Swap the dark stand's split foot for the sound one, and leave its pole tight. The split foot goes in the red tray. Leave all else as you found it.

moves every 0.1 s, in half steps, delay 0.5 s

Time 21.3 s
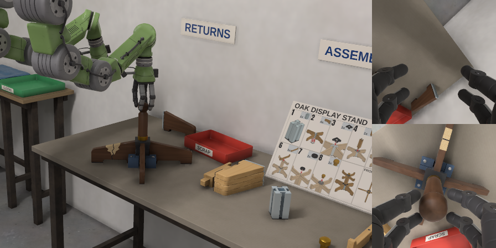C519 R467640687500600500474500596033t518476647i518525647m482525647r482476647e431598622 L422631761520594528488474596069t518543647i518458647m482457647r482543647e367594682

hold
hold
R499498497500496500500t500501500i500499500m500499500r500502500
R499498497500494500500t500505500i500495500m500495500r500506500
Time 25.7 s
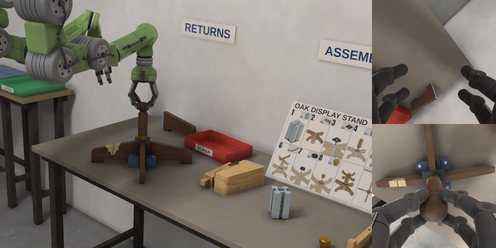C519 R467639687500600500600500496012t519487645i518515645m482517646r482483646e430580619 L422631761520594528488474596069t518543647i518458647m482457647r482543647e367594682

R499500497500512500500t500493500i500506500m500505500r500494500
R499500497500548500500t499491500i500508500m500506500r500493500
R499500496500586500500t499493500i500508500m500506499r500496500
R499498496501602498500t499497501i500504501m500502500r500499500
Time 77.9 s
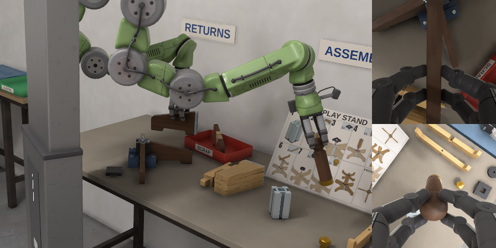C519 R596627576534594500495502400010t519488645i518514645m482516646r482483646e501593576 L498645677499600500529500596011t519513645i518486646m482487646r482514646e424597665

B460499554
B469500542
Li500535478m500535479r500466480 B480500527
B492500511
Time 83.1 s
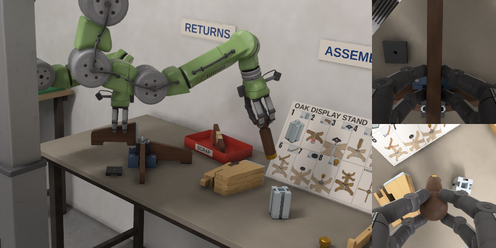C519 R565626614532594512530502405010t519488645i518514645m482516646r482483646e476593582 L446663685499600501494499600011t519513645i518486646m482487646r482514646e382604642

L498542499
L498542499
L498540499
L498540499
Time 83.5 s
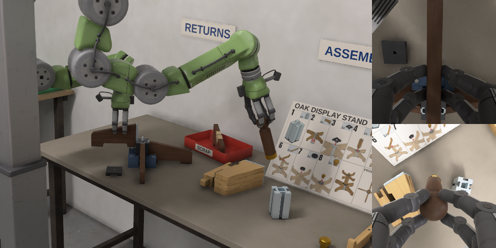C519 R565626613532594512530502405010t519488645i518514645m482516646r482483646e476593582 L446665685499600501494499600011t519513645i518486646m482487646r482514646e382604642

L498536499
L498520499
hold
hold
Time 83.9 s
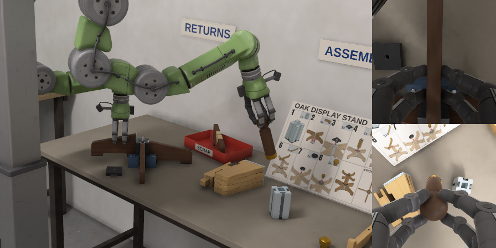C519 R565626614532594512530502405010t519488645i518514645m482516646r482483646e476593582 L446676685499600500494500600011t519513645i518486646m482487646r482514646e383608643

Lt500488495i500519491m500519492r500481492
Lt500499500i500501500m500501500r500499500
L496500499t500501500i500499500m500499500r500501500
L496496499t500501500i500499500m500499500r500501500
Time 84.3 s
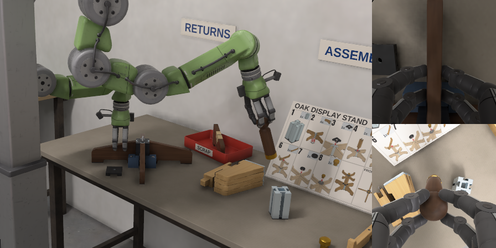C519 R565626613532594512530502405010t519488645i518514645m482516646r482483646e476593582 L446681685499600501494499600011t519513645i518486645m482487646r482514645e383609643

L496474499t500502500i500499500m500499500r500501500
L497448497t500502500i500498500m500498500r500502500
L497428478t500509500i500491500m500490500r500509500
L494422454t500514500i500486500m500485500r500514500
L492452422498498499500t500518500i500482500m500481500r500518500
L490494400t500518500i500481500m500481500r500519500
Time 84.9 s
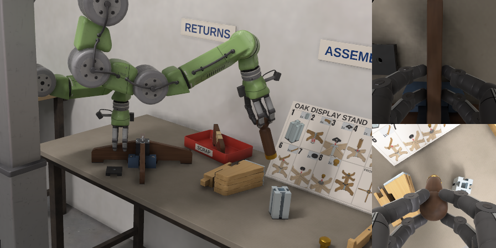C519 R565626614532594512530502405010t519488645i518514645m482516646r482483646e476593582 L446681685499600501494499600016t519516646i518484646m482484646r482516646e383609643

L492538407498498499500m500487500r500513500e464508476
L493568430
L493572462
L497558489
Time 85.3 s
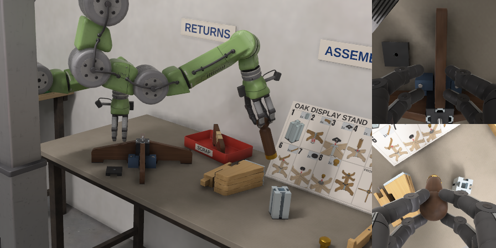C519 R565626614532594512530502405010t519488645i518514645m482516646r482483646e476593582 L446667681499600501494499600032t519524646i518476646m482476646r482524646e380606640

L497532497
L498510499
L496500499
hold
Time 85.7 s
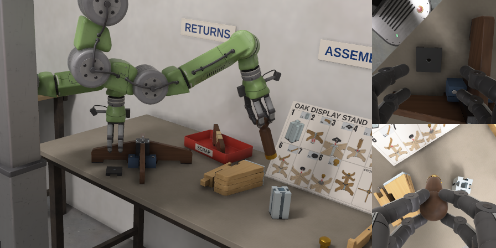C519 R565626613532594512530502405010t519488645i518514645m482516646r482483646e476593582 L445673662499600501493499600067t519542646i518459646m482459647r482541646e373608635

L496502499
L496514501501502498500
L493530502501504498500
L494540500
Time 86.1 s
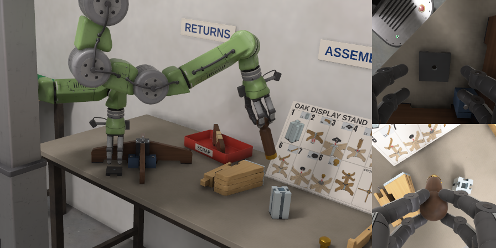C519 R565626614532594512530502405010t519488645i518514645m482516646r482483646e476593582 L445681661499600500493500600068t519542646i518458646m482458647r482542646e372610635

L496542499
L498538499
L496534499
L498520499
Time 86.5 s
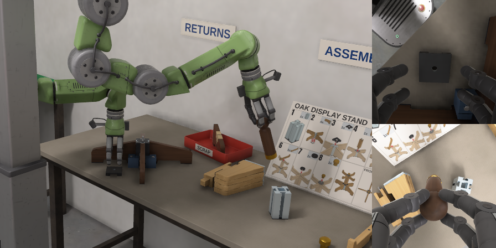C519 R565626613532594512530502405010t519488645i518514645m482516646r482483646e476593582 L444683661500600500494500600068t519542646i518458646m482458647r482542646e372610635

hold
hold
Lt500497500i500503500m500503500r500497500
Lt500495500i500505500m500505500r500495500
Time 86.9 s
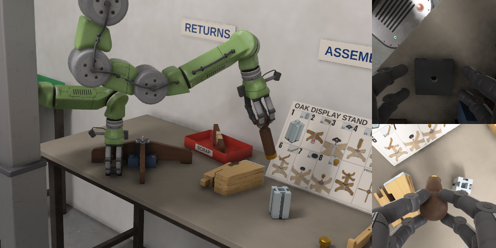C519 R565626614532594512530502405010t519488645i518514645m482516646r482483646e476593582 L444691661500600500494500600068t519542646i518458646m482458647r482542646e373612635

Lt500495500
Lt500495500i500505500m500505500r500495500
Lt500495500i500505500m500505500r500495500
Lt500495500i500505500m500505500r500495500
Lt500499500i500500501m500505500r500495500
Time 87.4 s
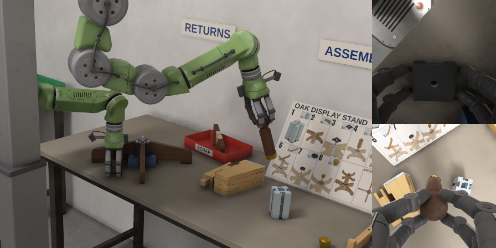C519 R565626613532594512530502405010t519488645i518514645m482516646r482483646e476593582 L444693661500600500494500600064t519540646i518460646m482459646r482540646e373613635

Lt500501500m500505500r500495500
Lt500498500i500503500m500503500r500497500
Lt500492499i500510499m500509499r500491499
Lt500487498i500517497m500515497r500485497
Lt500487497i500519496m500517496r500482496
L496496499m500517496
L497474501
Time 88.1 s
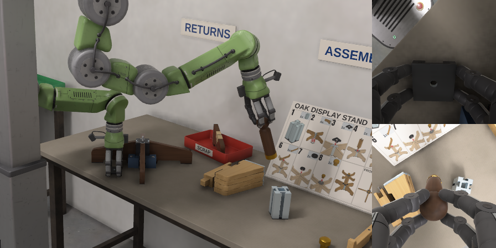C519 R565626613532594512530502405010t519488645i518514645m482516646r482483646e476593582 L444693661500600500494500600055t519535647i518464647m482464647r482535647e373613635

L497446501
L498416499
L501396503
L517396520
L534410543
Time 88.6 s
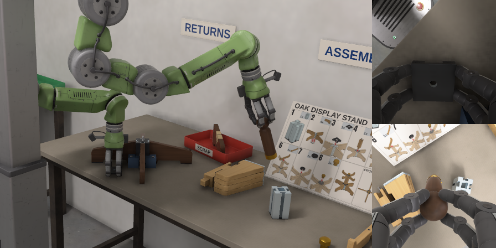C519 R565626613532594512530502405010t519488645i518514645m482516646r482483646e476593582 L444693661500600500494500600052t519533646i518465646m482465646r482533646e373613635

L557438565499498502500
L570464582
L575476587
L567484579500498500500
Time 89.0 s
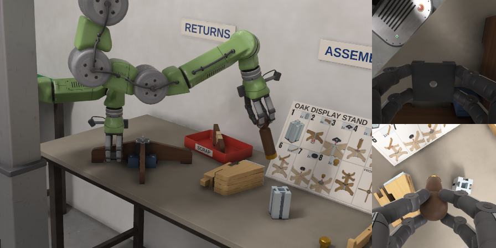C519 R565626613532594512530502405010t519488645i518514645m482516646r482483646e476593582 L444674662501600500494500600052t519533646i518465646m482465646r482533646e372608635

L545504555
L522522528
L505520510
hold
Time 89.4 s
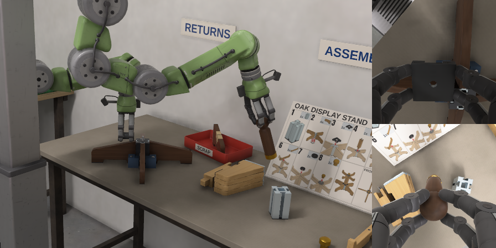C519 R565626613532594512530502405010t519488645i518514645m482516646r482483646e476593582 L455663674500600500494500600052t519533646i518465646m482465646r482533646e386605642

hold
hold
L498502499501500498500
L500504500501502498500
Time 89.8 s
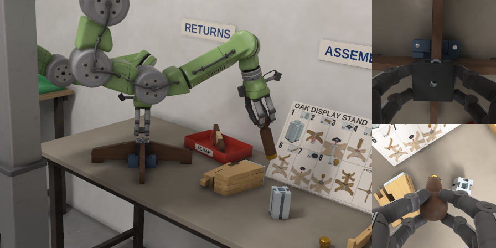C519 R565626614532594512530502405010t519488645i518514645m482516646r482483646e476593582 L467664687499600499493501600052t519533646i518465646m482465646r482533646e399602650

L500506500503502499500
L498508499503502499500
L496510499
L497508501
